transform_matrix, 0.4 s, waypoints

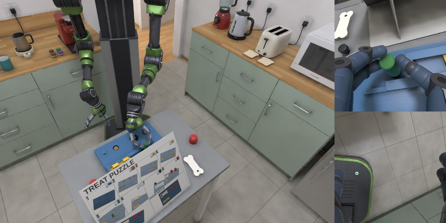R 278 -205 720, 32 -22 -92, 21 -93 29, 126, tips 0 -75 146, 12 74 147, -12 74 147. L 643 74 940, 73 38 -57, 27 -92 -28, 13, tips 0 15 145, 12 -13 146, -12 -17 147. Base. Camera 1286 17 1826, -68 17 -71, 20 98 4
right matrix: 0.923 0.212 0.320 0.278 0.289 -0.933 -0.215 -0.205 0.253 0.291 -0.923 0.720; gripper: 0.126; thumb: 0.000 -0.075 0.146; index: 0.012 0.074 0.147; middle: -0.012 0.074 0.147
left matrix: 0.632 0.268 0.727 0.643 -0.049 -0.922 0.383 0.074 0.773 -0.278 -0.570 0.940; gripper: 0.013; thumb: 0.000 0.015 0.145; index: 0.012 -0.013 0.146; middle: -0.012 -0.017 0.147
base: 0.000 0.000 0.000

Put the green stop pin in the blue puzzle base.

left matrix: 0.639 0.265 0.722 0.644 -0.053 -0.921 0.386 0.072 0.767 -0.285 -0.575 0.913; gripper: 0.000; thumb: 0.000 0.010 0.144; index: 0.012 -0.011 0.145; middle: -0.012 -0.008 0.144
